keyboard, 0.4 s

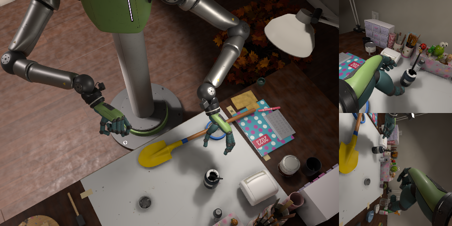R -231 1124 487, -2 68 -73, 97 -16 -17, 29, tips 16 17 107, 16 77 108, 7 44 74, -10 41 66, -22 39 60. L 150 1238 486, -28 66 -70, -92 1 38, 69, tips 15 -5 124, 21 -89 126, 4 -89 125, -12 -88 122, -27 -87 110. Camera 1387, -2 89 46, 100 3 0

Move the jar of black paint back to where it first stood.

L> a11 r31 w34
